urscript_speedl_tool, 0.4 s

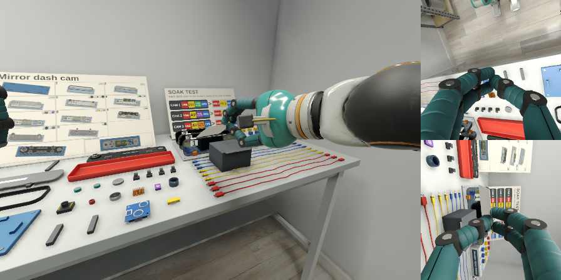R 46 71 332, -51 24 82, -12 -97 21, 0, tips 0 -5 145, 12 7 146, -12 7 146. L -255 50 159, 37 93 1, -93 37 -4, 0, tips 0 6 145, 12 -3 146, -12 -3 146. Base. Head -17 18. Camera 266, 0 31 95, 100 0 0

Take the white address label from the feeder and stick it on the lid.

speedl(in_tool([0.001, 0.000, -0.001, 0.00, 0.00, 0.00]), a=5) # right
rq_move(255) # right
set_thumb([0.000, 0.000, 0.000]) # right
set_index([0.000, 0.000, 0.000]) # right
set_middle([0.000, 0.000, 0.000]) # right
speedl(in_tool([0.000, 0.000, 0.000, 0.00, 0.00, 0.00]), a=5) # left
rq_move(255) # left
set_thumb([0.000, 0.000, 0.000]) # left
set_index([0.000, 0.000, 0.000]) # left
set_middle([0.000, 0.000, 0.000]) # left
set_base([0.003, 0.010, 0.010])
set_head([0.00, 0.00])
